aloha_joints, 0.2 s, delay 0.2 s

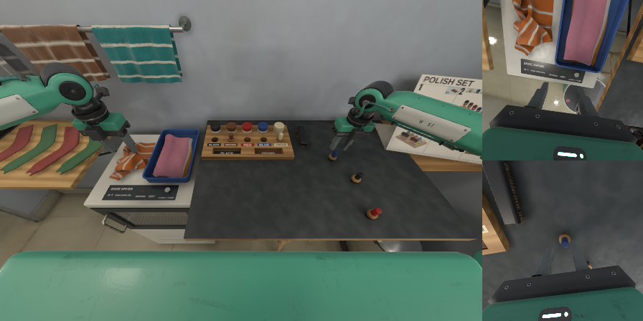R joints 87 64 -90 104 -92 88 -140, 558 -380 932, -1 0 -100, 0 -100 0, 36. L joints 112 73 -107 119 97 -90 45, 477 381 1009, 0 0 -100, 0 -100 0, 58. Torso joints 609. Base. Head 0 52. Camera 130 0 1393, 61 0 -79, 0 -100 0
[1.955, 1.275, -1.872, 2.074, 1.695, -1.578, 0.784, 0.52, 1.514, 1.124, -1.568, 1.821, -1.603, 1.533, -2.443, 0.33, 0.609, 0.000, 0.000, 0.000, 0.002, 0.906]

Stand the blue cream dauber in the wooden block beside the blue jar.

[1.955, 1.275, -1.872, 2.074, 1.695, -1.578, 0.784, 0.52, 1.474, 1.129, -1.581, 1.812, -1.630, 1.492, -2.457, 0.33, 0.609, 0.000, 0.000, -0.001, 0.003, 0.906]
